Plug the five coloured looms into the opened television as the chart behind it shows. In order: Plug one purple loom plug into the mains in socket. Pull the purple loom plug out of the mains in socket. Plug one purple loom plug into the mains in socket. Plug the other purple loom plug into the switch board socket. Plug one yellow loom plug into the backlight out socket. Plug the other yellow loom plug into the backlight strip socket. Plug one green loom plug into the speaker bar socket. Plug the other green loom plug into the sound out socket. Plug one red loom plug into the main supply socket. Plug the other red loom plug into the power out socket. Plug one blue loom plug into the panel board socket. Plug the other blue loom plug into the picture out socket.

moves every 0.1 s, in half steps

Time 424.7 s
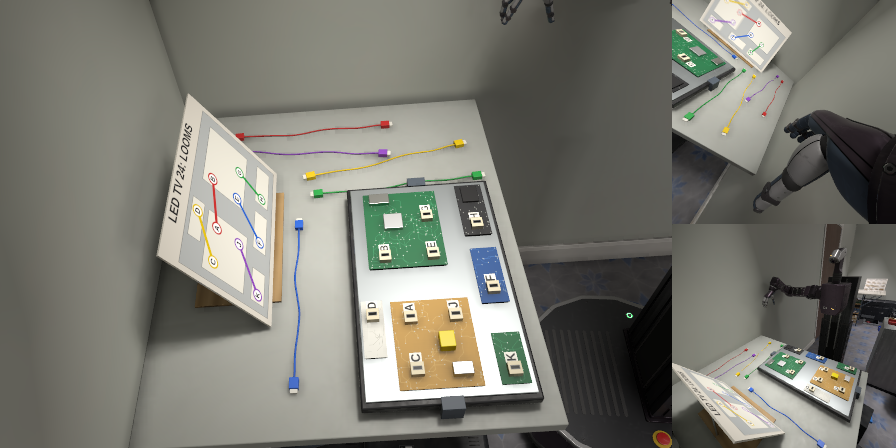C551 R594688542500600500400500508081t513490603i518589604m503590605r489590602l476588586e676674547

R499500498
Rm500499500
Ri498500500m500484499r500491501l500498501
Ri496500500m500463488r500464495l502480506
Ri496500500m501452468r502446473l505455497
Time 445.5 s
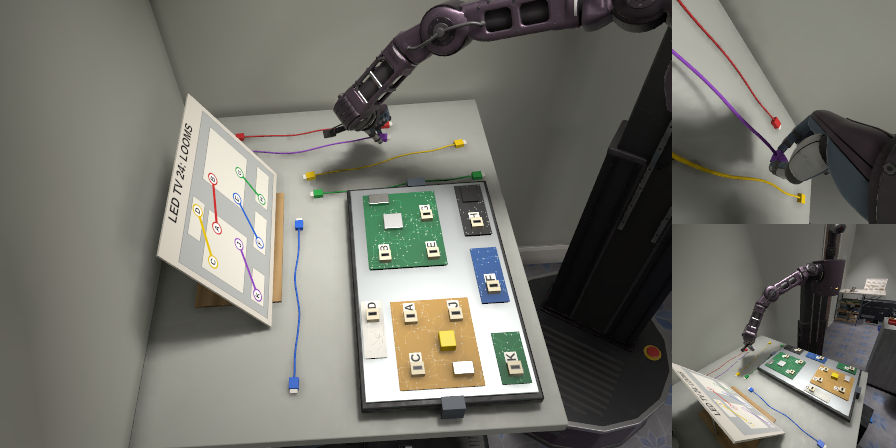C551 R510743514537593501507496600006t513527604i513552605m506538553r492536547l481535543e541654487

R502456499e501462498
R505458497e501462498
R502458499e501464498
R502462499e501468496
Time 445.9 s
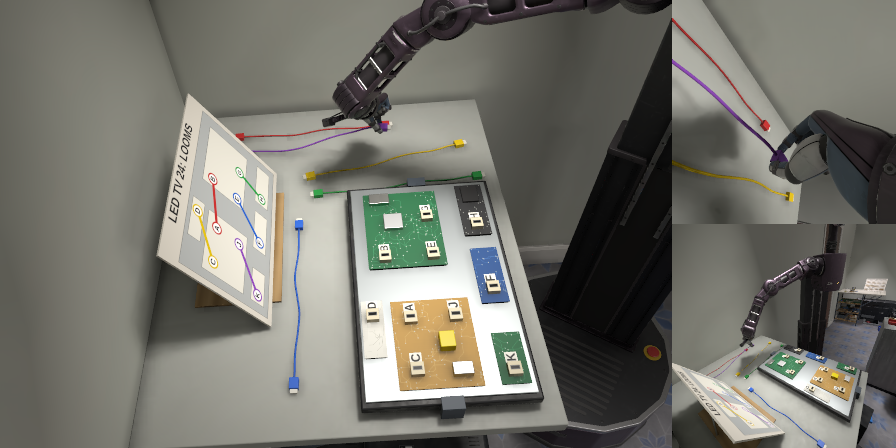C551 R510734514537593501507496600006t513527604i513552605m506538553r492536547l481535543e541646487

R502462499e501468496
R503460497e502466499
R502458499e502464499
R504460499e501468496
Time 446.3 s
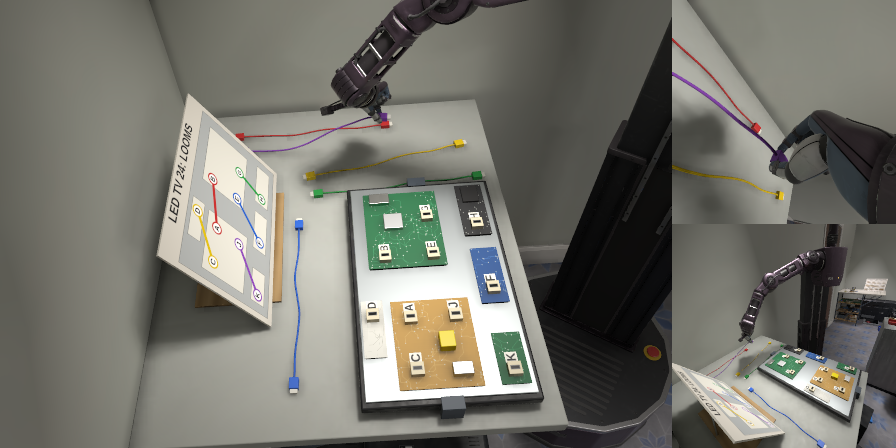C551 R510726514537593501507496600006t513527604i513552605m506538553r492536547l481535543e541638487

R502470499e504480487
R503482497e503492489
hold
R502498499
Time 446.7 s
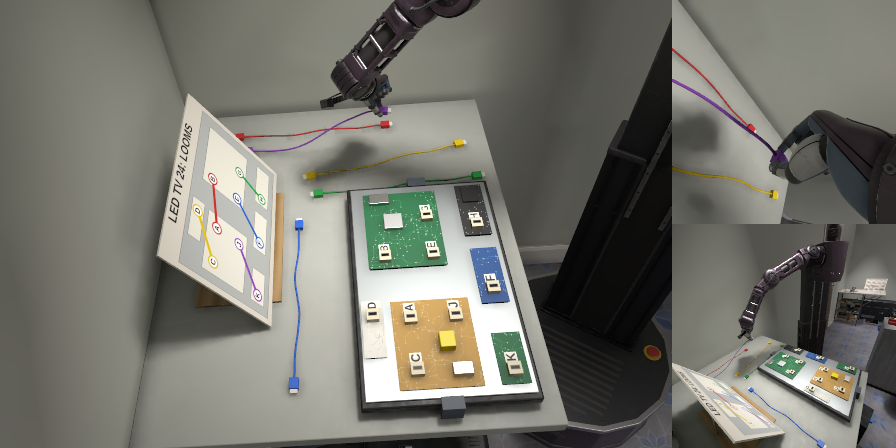C551 R511723514538593501507496600006t513527604i513552605m506538553r492536547l481535543e542635485

hold
hold
hold
R503492497498500501500
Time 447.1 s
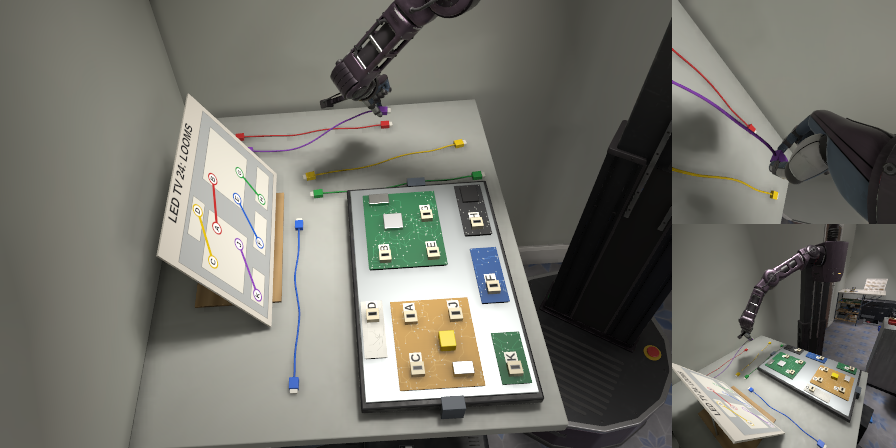C551 R510723514537593501507496600006t513527604i513552605m506538553r492536547l481535543e542635485

R503486497492500500500
R504476499484498499500
R504464501478496497500
R504452499469496499500
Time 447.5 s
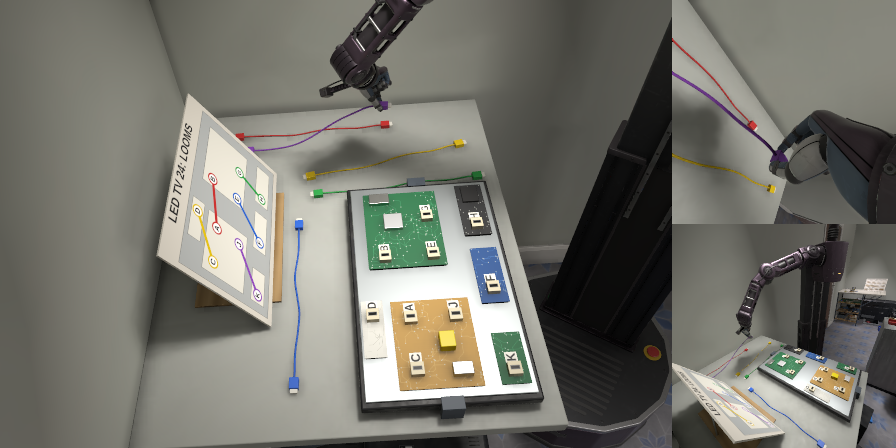C551 R511717514538592490505509600006t513527604i513552605m506538553r492536547l481535543e542628491

R505442497460494500500
R506430495453492503500t501515495i502486495
R506422495451492504500t501517494i502483494
R506414495450492508500t501520492i503481492
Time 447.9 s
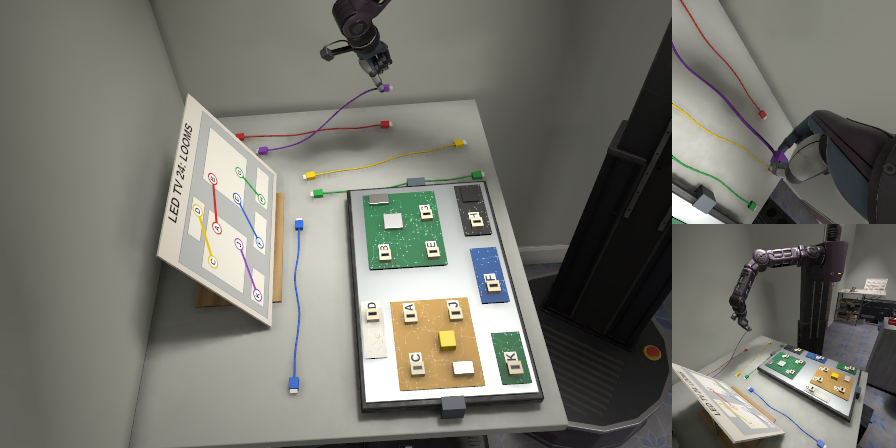C551 R511703512538585463499540592006t512527604i513552605m506538553r492536547l481535543e545611503

R505410491452492513500t502523491i504478491
R504402487456492520500t503525489i505476489
R506398481463492524500t504528488i505473487e564428559
R507396469472492529500t504528487e571430555
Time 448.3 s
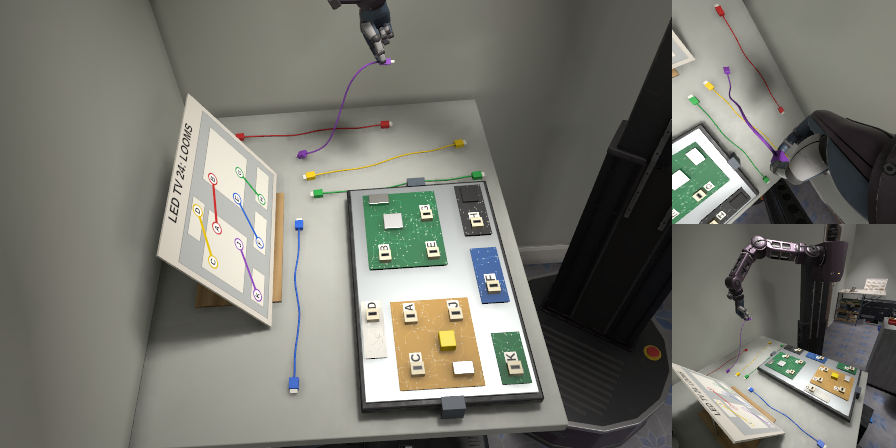C551 R511683509529576442486563576005t512528604i513552605m506538553r492536547l481535543e555594515

R509400455482492532500e569428540
R509408436496490532500
R510422417509488532500
R510438398520482529500t504524490i504476489
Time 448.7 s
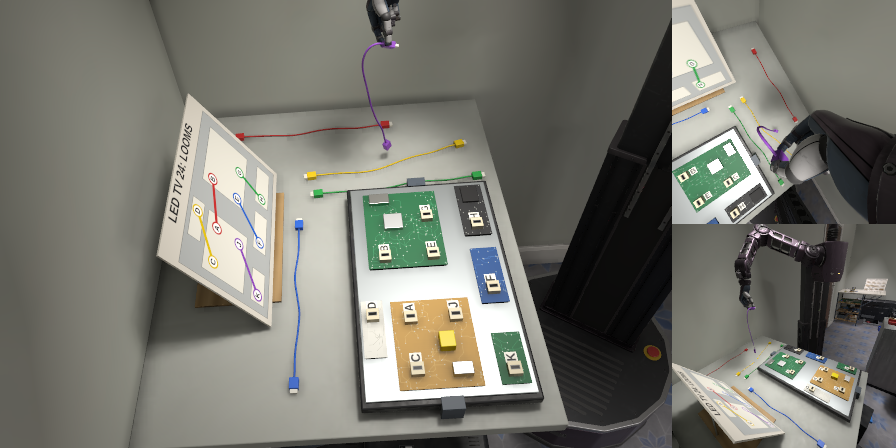C551 R513665496515582444465557574005t512528604i514552605m506538553r492536547l481535543e567578519

R514452385528476525500t504525488i504474487
R516470379530470517500t505527488i505473487e468460446
R515486381530468511500
R515504389525462506500
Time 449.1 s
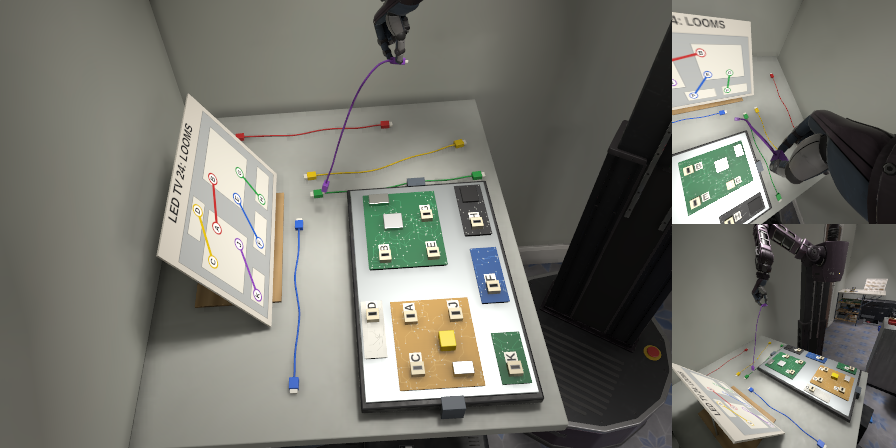C551 R516660473515593467443535574005t513528604i513552605m506538553r492536547l481535543e562568508

R515522396521458500500
R515540402513456498500
R514554404504458493500
R511568407492458491500
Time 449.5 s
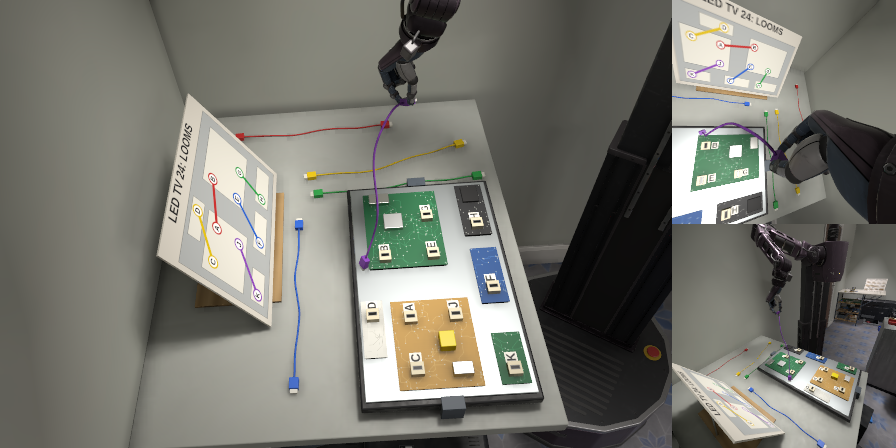C551 R519670453526595480424532556005t513528604i513552605m506538553r492536547l481535543e549581501

R509576409484460491500
R509580407473464494500
R509580400466468496500
R508576398460472500500
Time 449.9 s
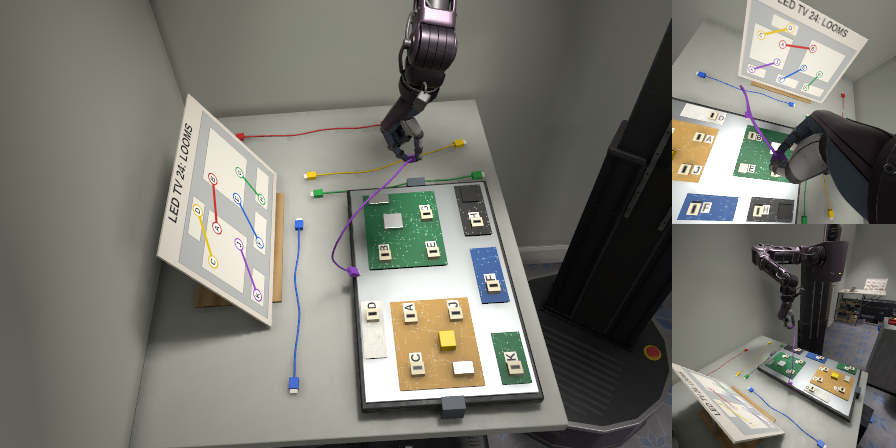C551 R521688431537588468414545525005t513528604i513552605m506538553r492536547l481535543e543612499

R508576396455474505500
R508572398453478511500t503527488
R511574401453484517500
R518574407453490523500
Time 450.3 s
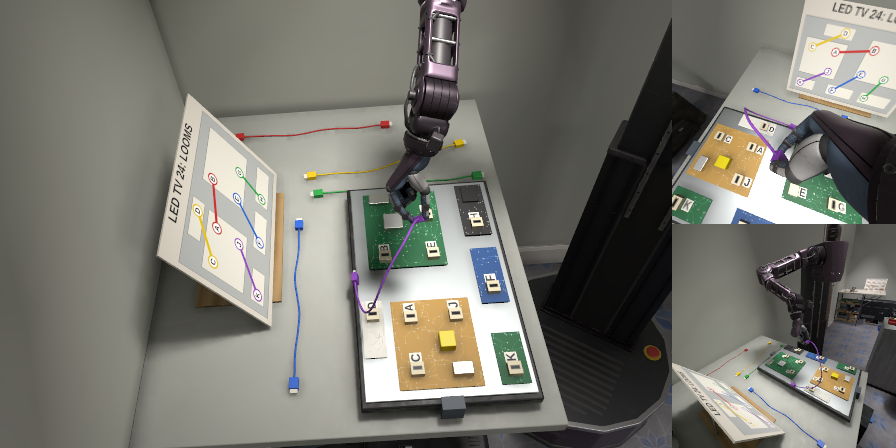C551 R522701412535579449409541502005t513528604i513552605m506538553r492536547l481535543e545629496

R527576416456494528500
R539578426457498533500
R548578439459502533500
R556580454463506533500
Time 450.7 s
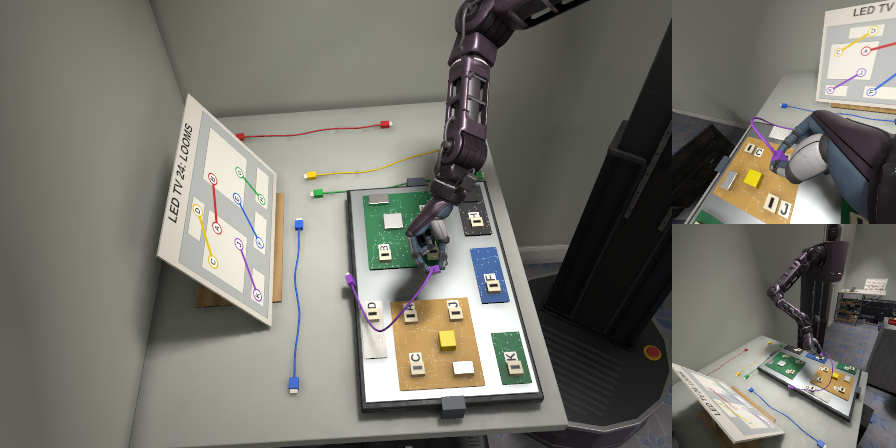C551 R529716397519566428402520492005t513528604i513552605m506538553r492536547l481535543e559656492

R556580467468508530500
R553578478474508525500
R544568484481506521500
R531556488487504515500
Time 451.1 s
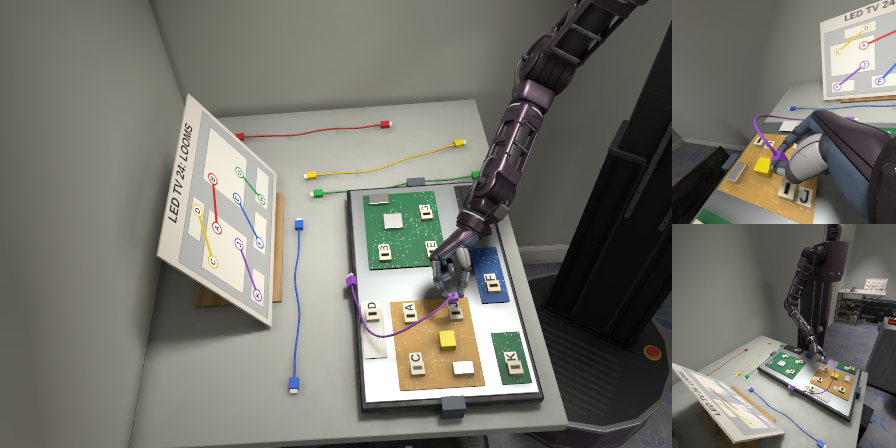C551 R538731393505555417400502495005t513528604i513552605m506538553r492536547l481535543e589678483

R521544492491504508500
R510526495
R505514497t502524490i504476489
R501506498t501515495i503484494r499500499
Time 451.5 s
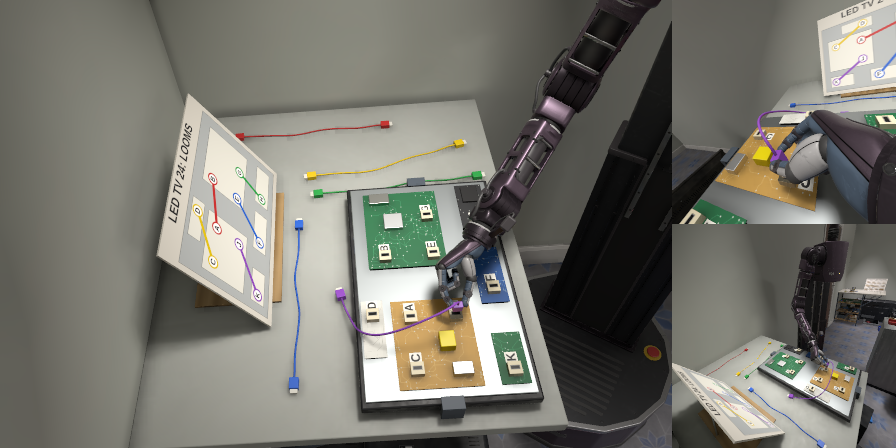C551 R540736393503553415400500496005t512528604i514552605m506538553r492536547l481535543e600682476

R501502498t501512496i502487495
hold
Ri501487496
hold
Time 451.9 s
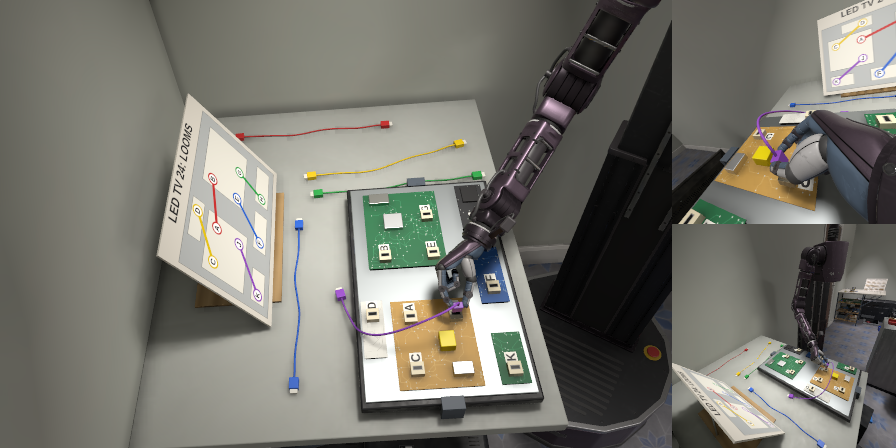C551 R540736393503553415400500496006t512527604i513552605m506538553r491536547l481535543e600682475

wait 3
R500500500
hold
hold
R501500498
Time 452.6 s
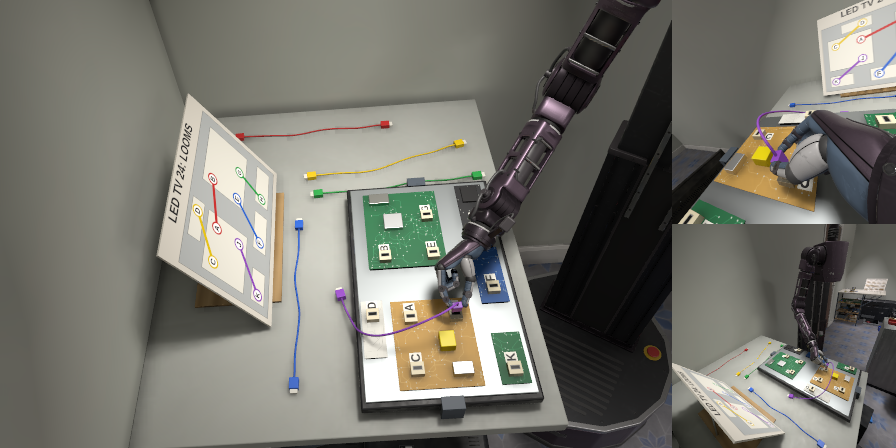C551 R540736393503553415400500496006t512527604i513553605m506538552r491536547l481535543e599682475

hold
hold
R503500497499504504500t502511497i502489496
R503502497498506506500t502509497
R503506497500510508500t502509498i501491497
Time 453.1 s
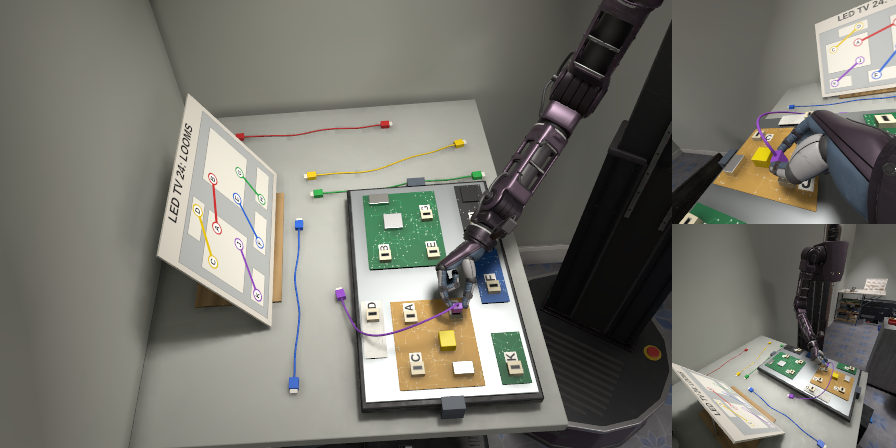C551 R539736392499552415400497499006t512526604i513552605m506538553r491536547l481535543e603683473

R504512499500510508500t502509498
R506514500502508507500t502509498i501493498
R504510499507504504500t501509498
R501506498518502501500t500508498
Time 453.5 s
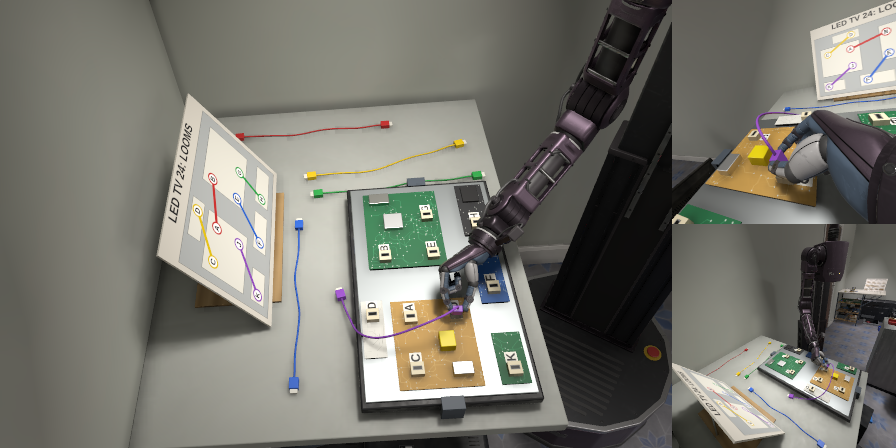C551 R540739392493555417400493504006t514526605i513553605m506538553r491536547l481535543e609684466

R500504500529502500500i501492498r500500501
R501502502535502500500t499510497i501490497
R501500502539502501500t498512496i501489496
R502498499541502502500t498510497i501491497
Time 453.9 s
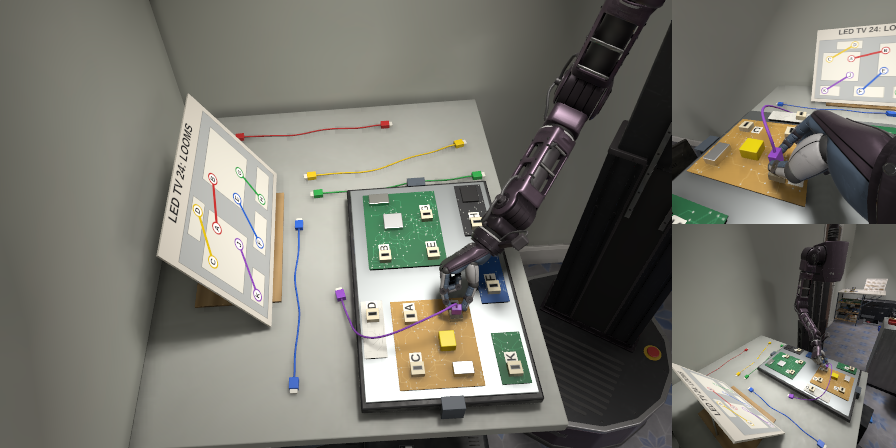C551 R540739393491574433400491503006t514527605i513552605m506538553r491536547l481535543e604683472

R503498497542502500500t498511496i502489496r500500499
R503500497542500500500t498510497i501491497
R502500494542500500500t499511497i502489497e469500484
R502500494537502501500t499507498i501493498
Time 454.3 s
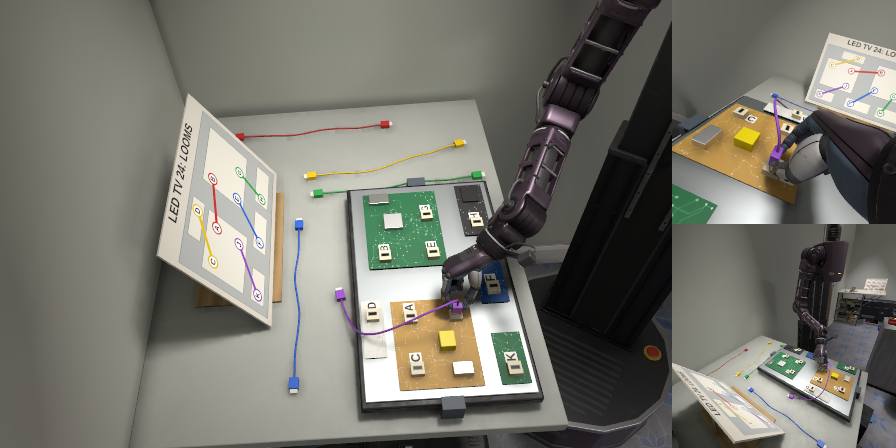C551 R540739393490590457401490501006t513527604i513552605m506538553r491536547l481535543e598683470

R500500494534502500500t500508498m500500501
R502500494527500500500t500509497i501491497
R501500496519500499500t500508498i501492498
Rr500500501
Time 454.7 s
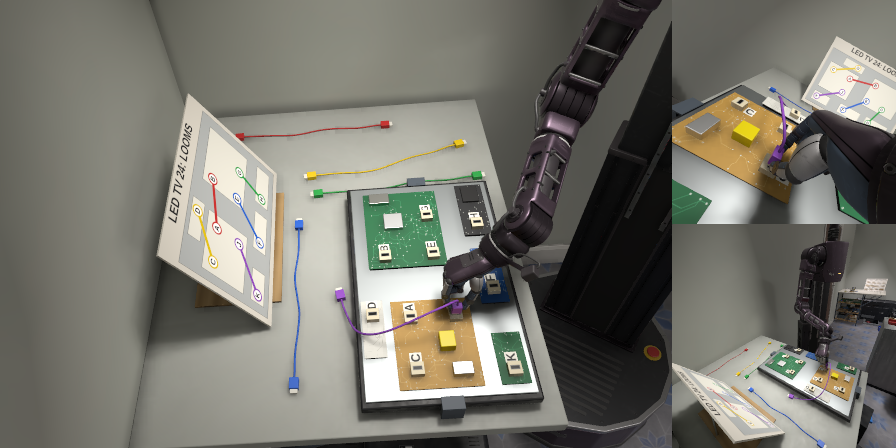C551 R540739393490596473400490500006t513526604i513553605m506538553r491536547l481535543e596683466

Rt500507498i501493498
Rt500508498i501492498l501499501
Rt500509497i502490497
Rt500511497i502489497r500500499
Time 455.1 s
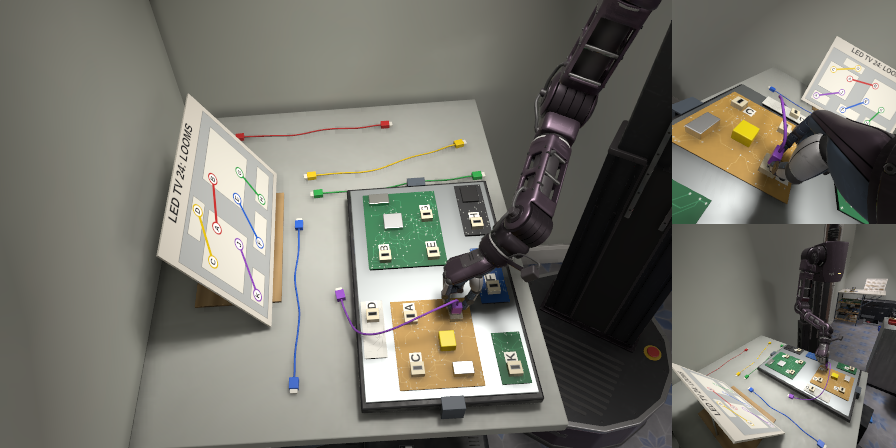C551 R540739393490596473400490500006t513527604i513553605m506538553r491536548l482535543e596683465

Rt500513496i502487496l500500499
Rt500514496i502485495m500500499
Rt501516495i502484494
hold
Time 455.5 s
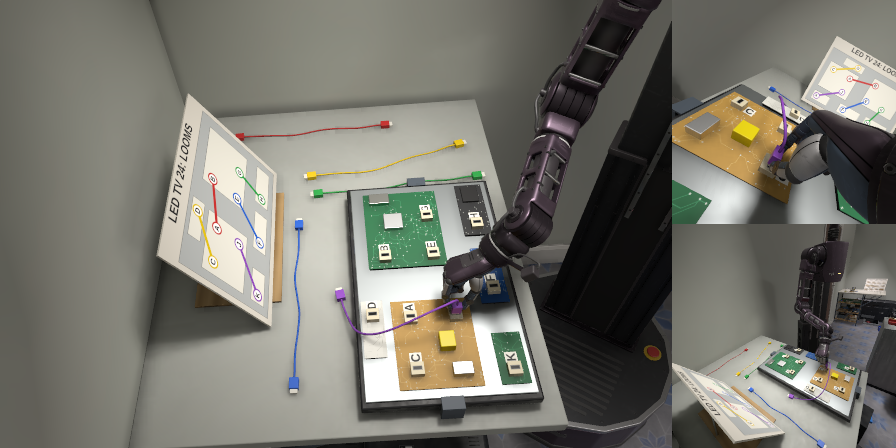C551 R540739393490596473400490500006t512527604i513552605m506538553r491536547l482535542e596683465

R501502498t502523491i504478490
R501504498498500499500t503525490i505476489
Rt503526489i505475489
R500506500498500499500
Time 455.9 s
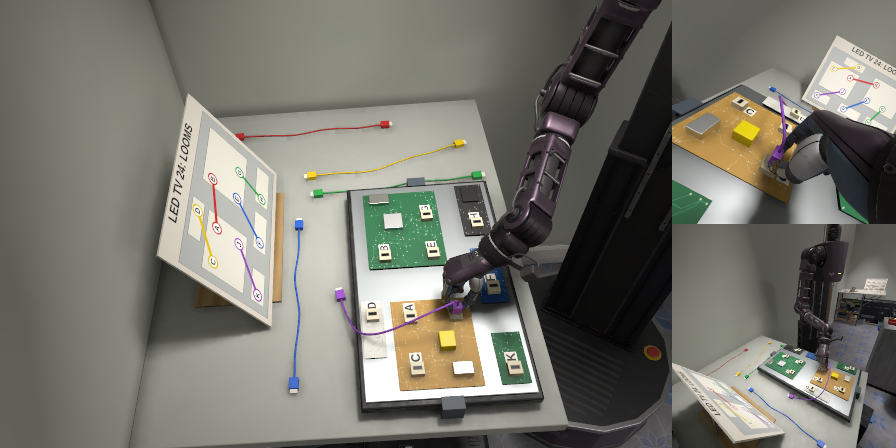C551 R540740393491596472400490500005t512527604i513552605m506538552r491536547l482535542e595683465

R500506500498498499500
R500508500r500501500
R500510500499500498500
R501512498499500498500
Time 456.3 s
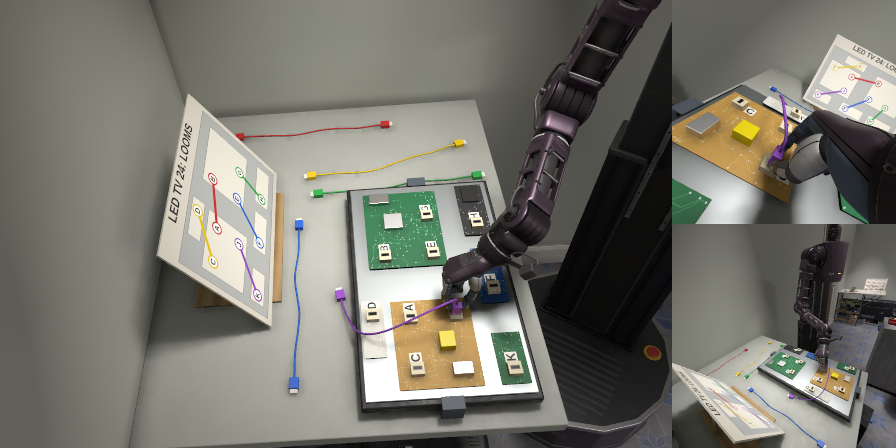C551 R540740394492595470400491500005t513527604i513552605m506538552r491536547l482535542e595683466

R501514498
R501512498500500500500
hold
hold
Rt503530486i506471485
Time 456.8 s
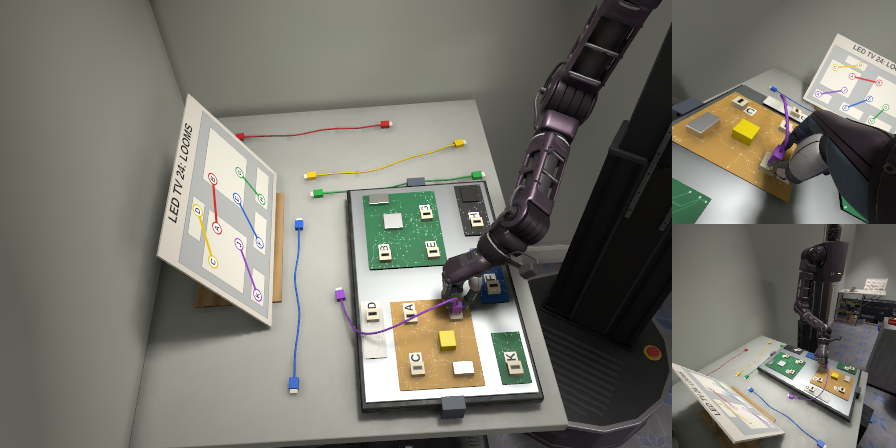C551 R540740394492595470400491500005t513527604i513552605m506538552r491536547l482535542e595683466

R501512496501498498500t504536480i507466479
Rt505537479i508465478
R501514498i508465477
R501514498501498498500
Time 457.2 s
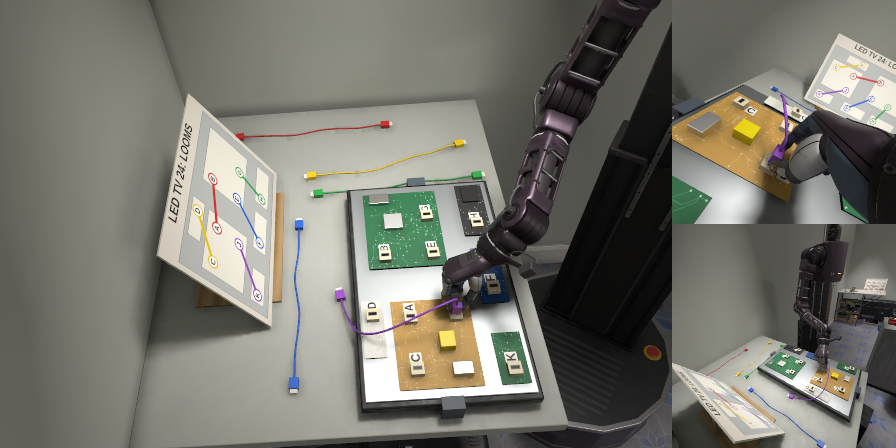C551 R540740394492595469400491499004t513528604i513552605m506538552r491536547l482535542e595683467

hold
R501514496
R503516497
hold
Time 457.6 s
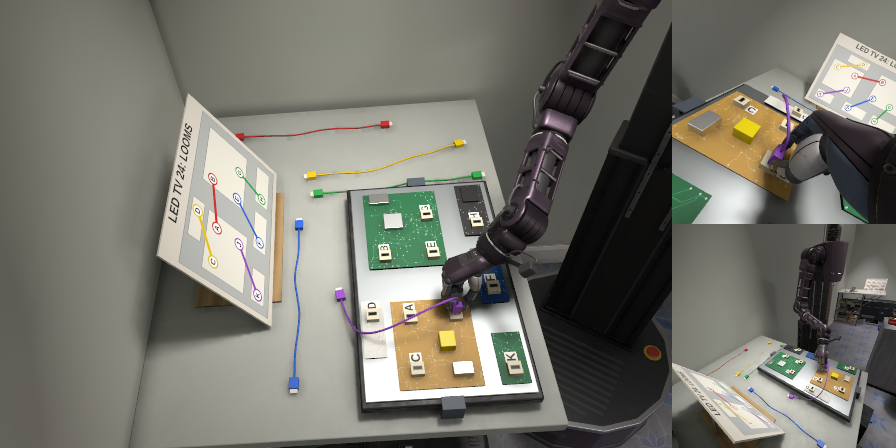C551 R540741394493595469400492498004t513528604i513552605m506538552r491536547l482535542e595683467

hold
hold
R502514494503498497500
R502516494506496495500
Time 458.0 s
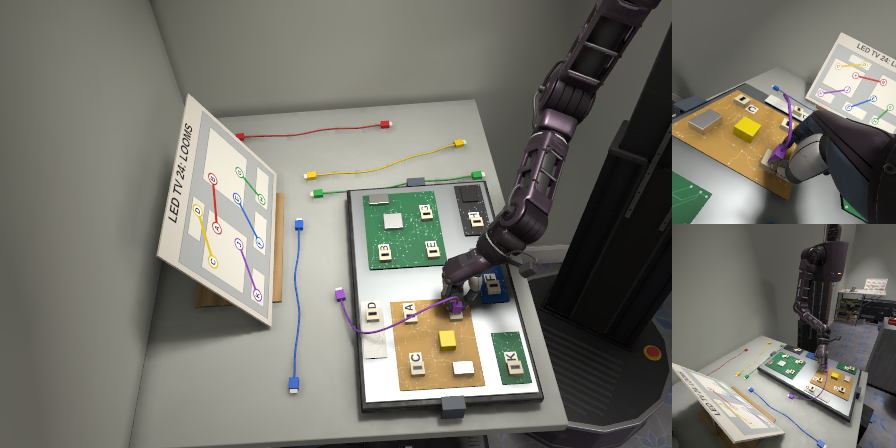C551 R540741394494595469400492497004t513529604i513552605m506538552r491536547l482535542e595683467

R502518494
hold
R502518494503500497500
R500518494
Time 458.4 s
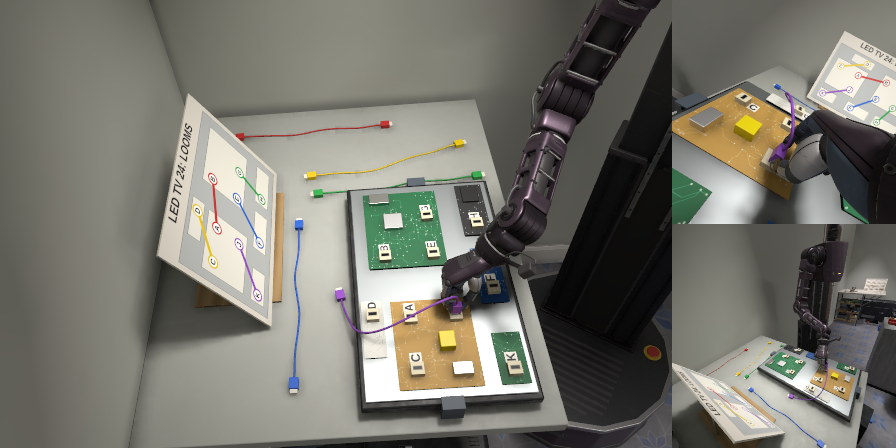C551 R540741394495596471400494496004t513529604i513553605m506538552r491536547l482535542e594683466

R497516495
R497516495
R502516494
R504516495
R507516496
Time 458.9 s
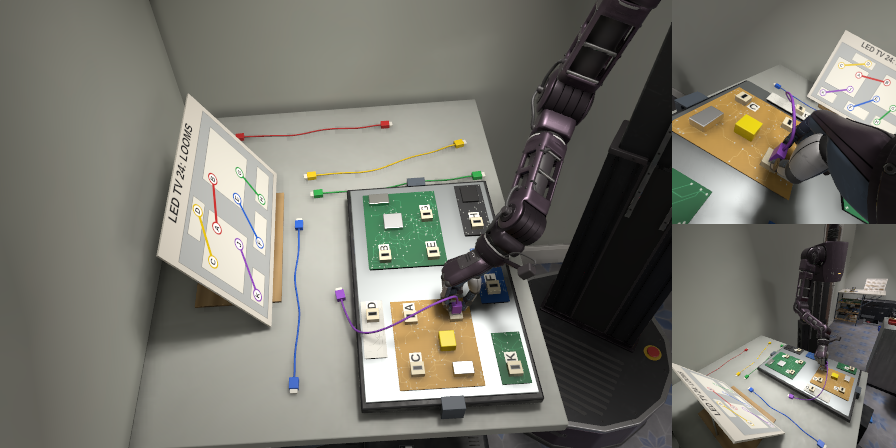C551 R540742394495596471400494496004t513529604i513553604m506538552r491536547l482535542e594683466

hold
R507516496
R506516495
R504516495
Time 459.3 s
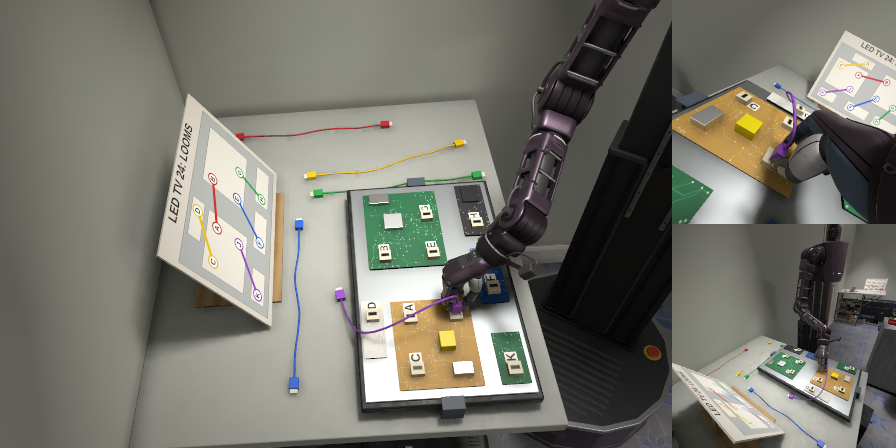C551 R541742394495596471400494496003t513530603i513554605m506538552r491536547l482535542e594683466

R501514496
hold
hold
hold
R502516494511498499500
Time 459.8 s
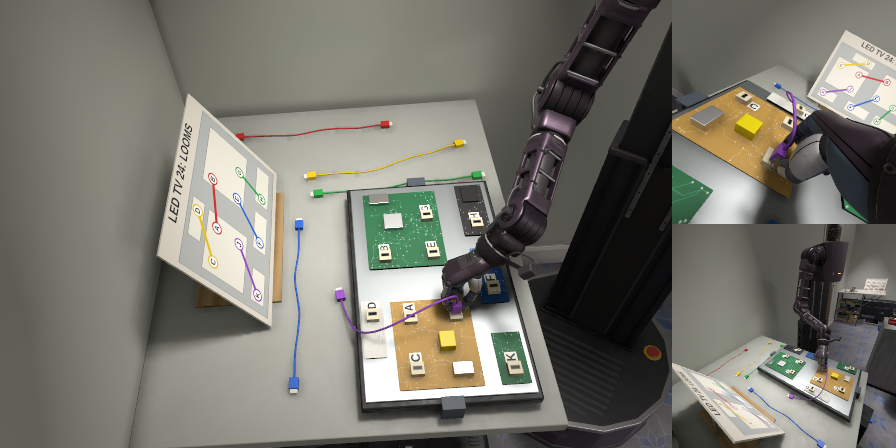C551 R541742394495596472400494496003t513530603i513554605m506538552r491536547l482535542e594683466

R502516492519498499500
R503518490520498498500
R502518492513500498500
R502518494
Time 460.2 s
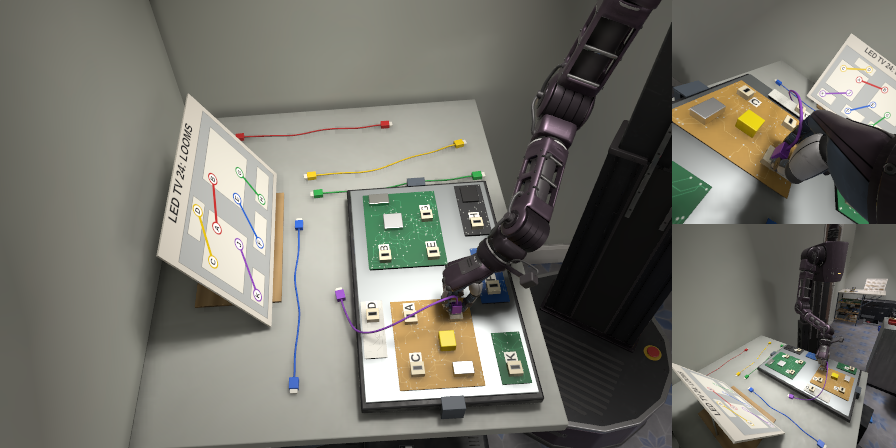C551 R541742394495598482400494495003t513530603i513554605m506538552r491536547l482535542e593683463

R500518494
hold
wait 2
R504516495
R507516496
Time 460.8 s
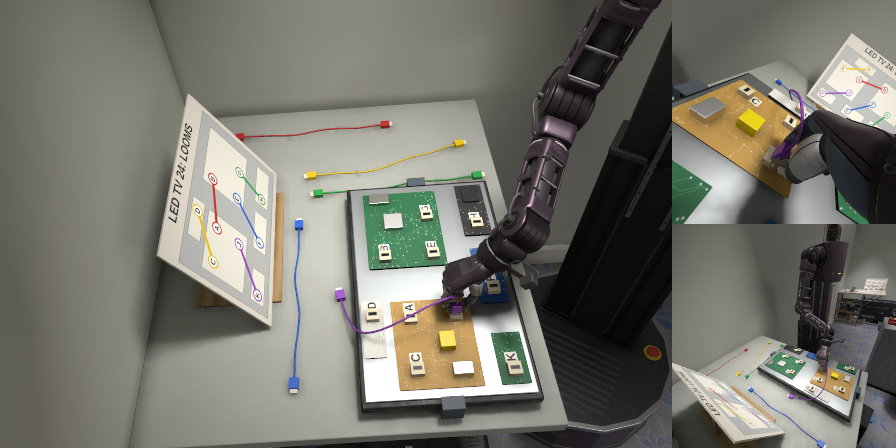C551 R541743393495598482400494495003t513530603i513554605m506538552r491536547l482535542e593683462

R509516497
hold
R506516495
R503516497
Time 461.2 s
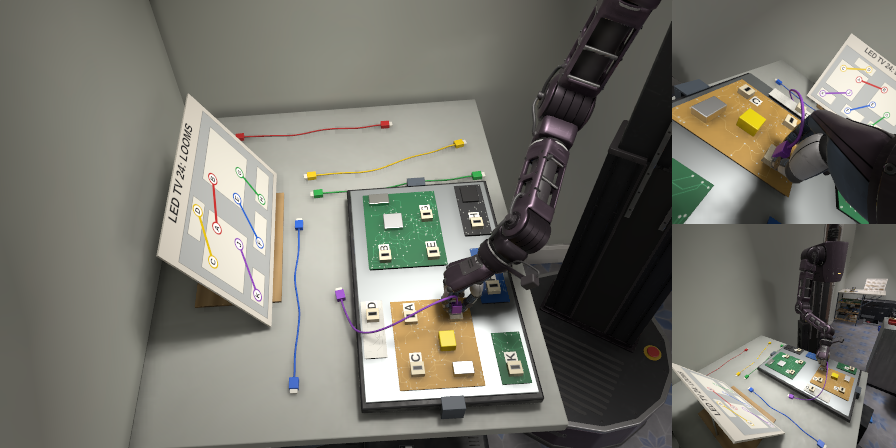C551 R541743393495598482400494495002t513532603i513555605m506538552r491536547l482535542e593683462

R501516496
hold
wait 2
R501510496t504528485i507466483
R501504498t503524488i506469486e493498504
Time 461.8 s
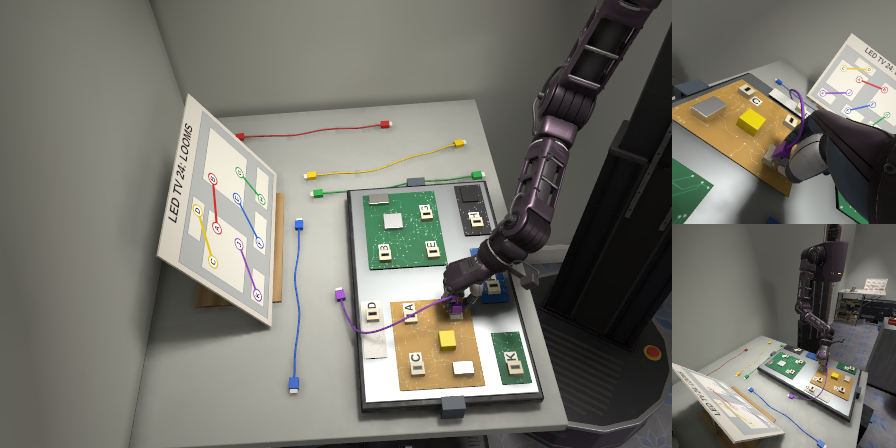C551 R541743394495598482400494495002t513532603i513555605m506538552r491536547l482535542e593683462

R504492507504498501500t503521490i505472489
R507482519505498504500t502520491i504475490
R512478537512496510500t501518492i504476491
R518480551519494514500t501518493
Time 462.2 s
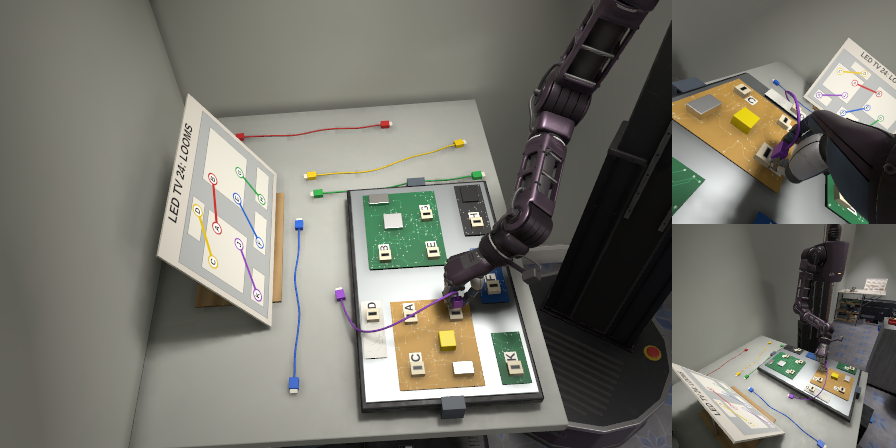C551 R542740397493599486401492493003t513530603i516555606m506538552r491536547l482535542e593683467

R517488547526492516500t501511496i500483494
R512496537533488516500t501509497i501486496
R505500526536486513500t501508498i501489497
R499502523535482508500t501508498i501490498
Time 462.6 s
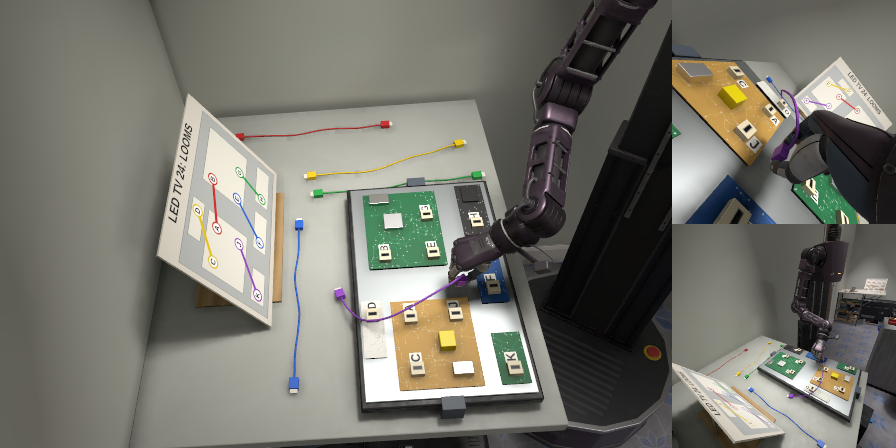C551 R544739407482598506403484482005t512528604i513554605m506538552r491536547l482535542e594682471

R494502521534480504500
R491502522534478500500i501491498m500500501e491496503
R494502521533478495500l500500501e495498503
R500506521530478492500e499500502
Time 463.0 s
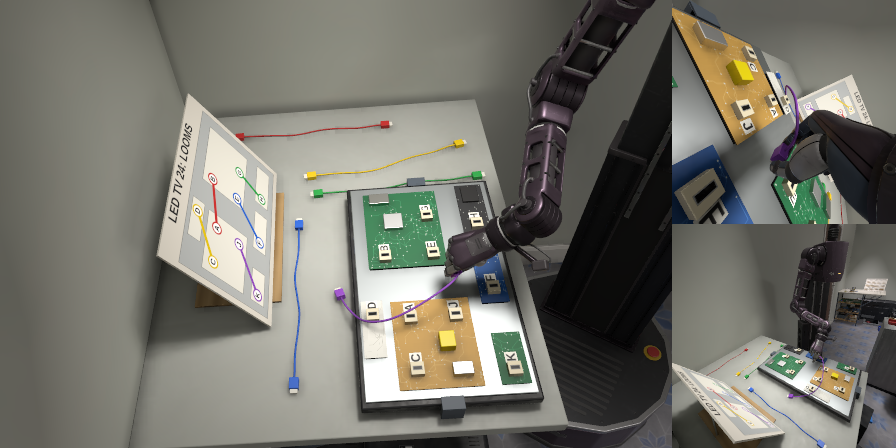C551 R542739412479594526407490464006t512528604i513554606m506538553r491536547l482535543e592682472

R504512516525482493500e505502497
R507520512519488493500e506502493
R507526506512494495500
R504526501
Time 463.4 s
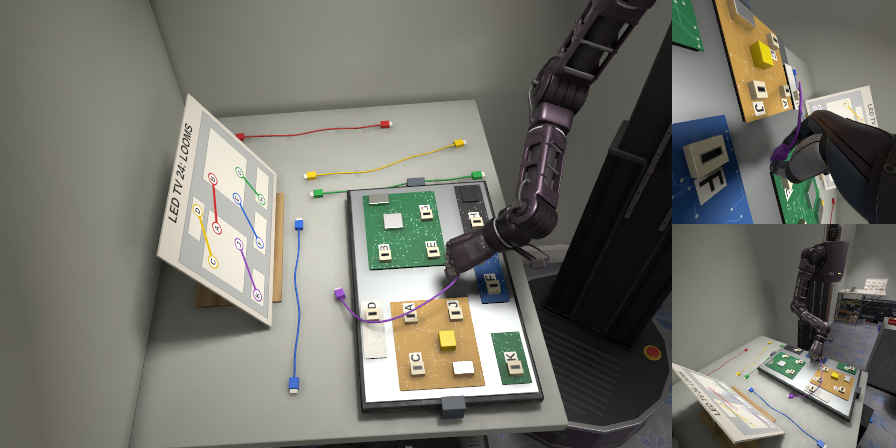C551 R543742415480591538411500455006t512528604i513554606m506538553r491536547l481535543e593682471

R502522501
R502514499
R502506499
hold
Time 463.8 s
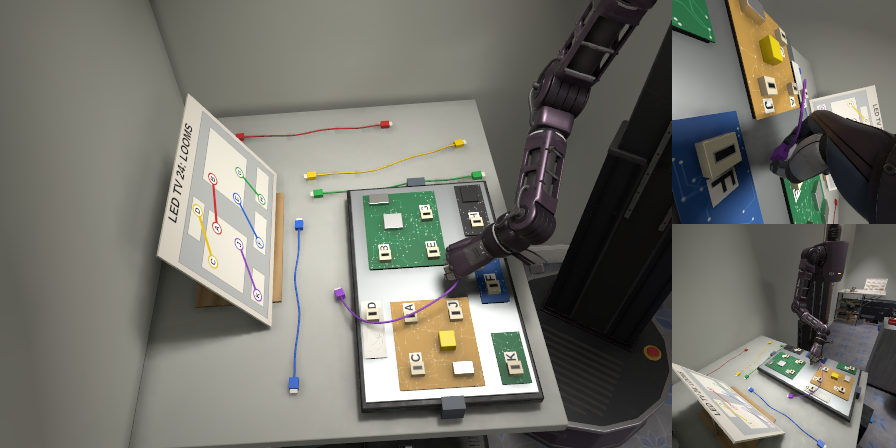C551 R543746415481590538411500455006t512528604i513554606m506538553r491536547l481535543e593682470

hold
Rt501504499i501495499
Rt499500500i500499500
Rt500498500i500502500
Rt500496500i500504500
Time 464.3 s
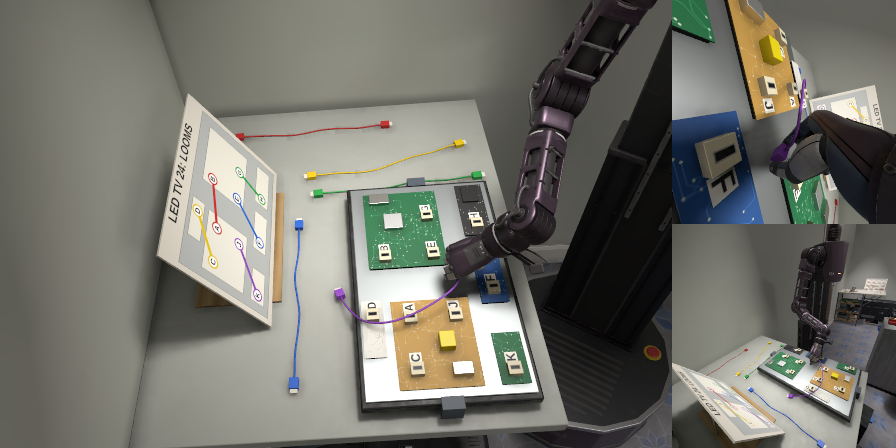C551 R543746415481591538411500455008t512526605i513555606m506538553r491536547l481535543e593682470

Rt500491500i500509499m500500502r500500501l500500501
Ri500507499m500501503r500498505l501499503
Rt500494500i500504499m500498506r500499503l500499502
Ri500499500m500499507r500498505l501499505
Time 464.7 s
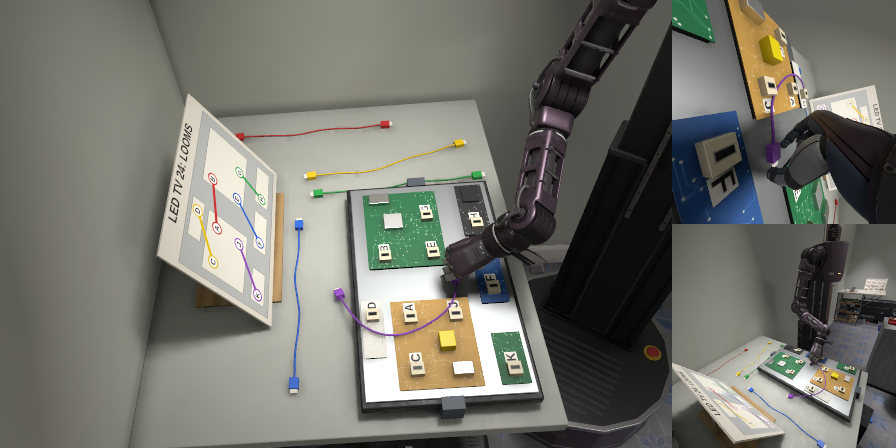C551 R543746415481591538411500455019t512518605i513562605m506538556r492535550l482534545e593682470

Ri500499500r500500503
Rl501499503
R501498498r500500502l500500501
R501492498m499500501l500500501
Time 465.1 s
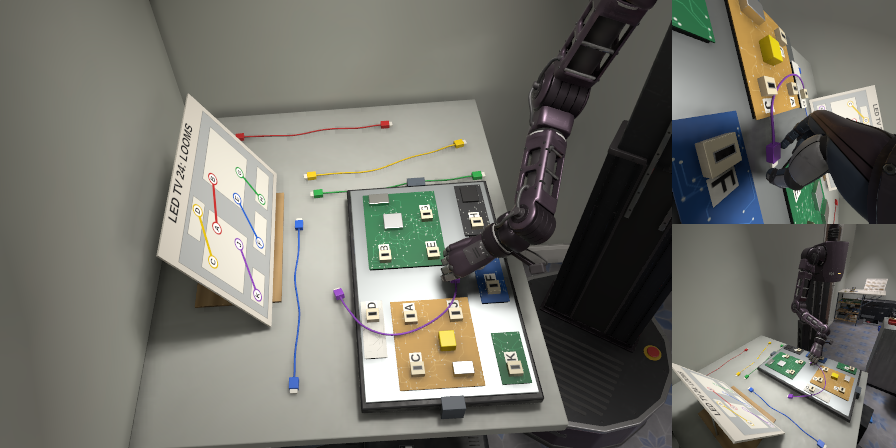C551 R543746415481591538411500455019t512517605i513561605m506537561r492535554l482533549e593682470

R502482499l500500501
R502472501r500499501
R502462501e514502508
R501458498e526506504
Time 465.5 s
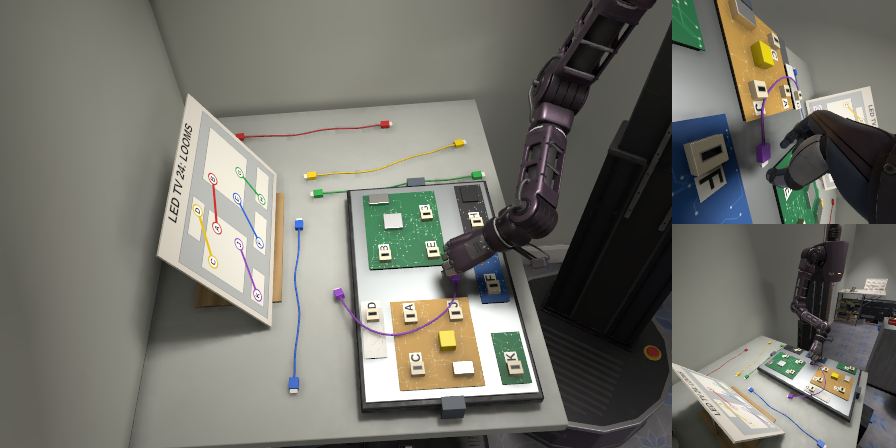C551 R543740415481591538411500455019t512517605i513561605m505537562r492534555l482533550e594682472

R502464499e528506498
R502474499e520504498
R500484500e513502498
R500494500
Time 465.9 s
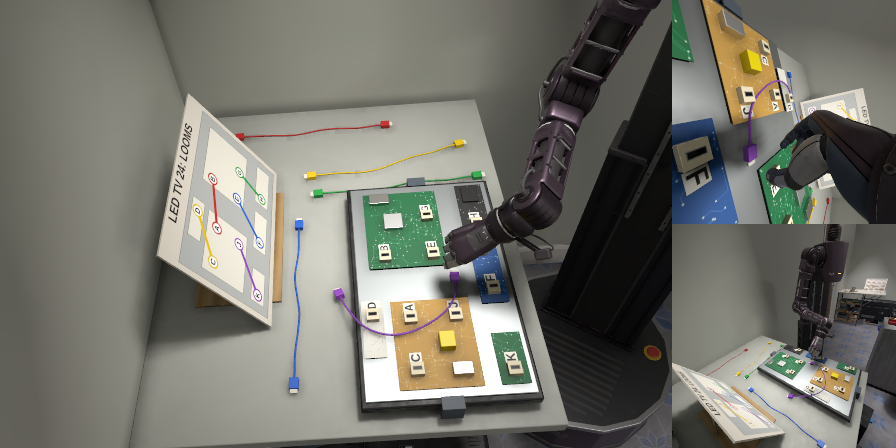C551 R543735415481591538411500455019t512517605i513561605m505537562r492534555l482533550e598683471

hold
hold
R502496499497502503500
R502490499494504505500
